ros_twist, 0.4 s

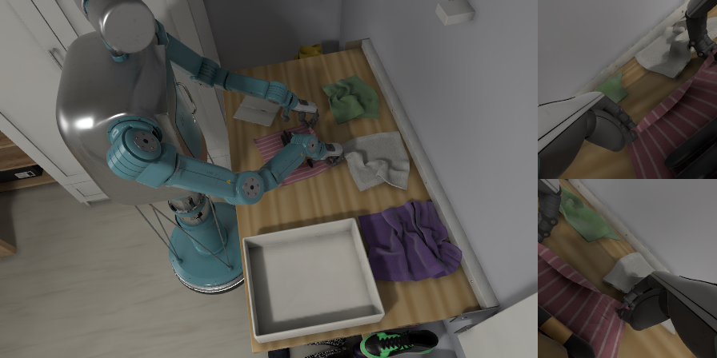R 570 -47 797, 2 5 -100, 99 13 3, 0, tips 16 45 122, 21 56 124, 5 54 123. L 537 152 798, 3 -5 -100, -99 -12 -2, 0, tips 17 -43 122, 21 -56 125, 5 -55 124. Base. Camera 317 -790 1915, 1 55 -84, 98 -18 -11

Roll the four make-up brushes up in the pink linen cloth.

right_twist: {linear: {x: -0.010, y: 0.001, z: 0.043}, angular: {x: 0.00, y: 0.00, z: -0.04}}
right_gripper: {position: 0.000}
right_thumb: {thumb_x: 0.000, thumb_y: 0.000, thumb_z: 0.000}
right_index: {index_x: 0.000, index_y: 0.000, index_z: 0.000}
right_middle: {middle_x: 0.000, middle_y: 0.000, middle_z: 0.000}
left_twist: {linear: {x: -0.010, y: -0.002, z: 0.038}, angular: {x: 0.01, y: -0.03, z: -0.04}}
left_gripper: {position: 0.000}
left_thumb: {thumb_x: 0.000, thumb_y: -0.003, thumb_z: -0.001}
left_index: {index_x: 0.000, index_y: 0.000, index_z: 0.000}
left_middle: {middle_x: -0.001, middle_y: 0.004, middle_z: -0.001}
cmd_vel: {linear: {x: 0.000, y: 0.000}, angular: {z: 0.000}}
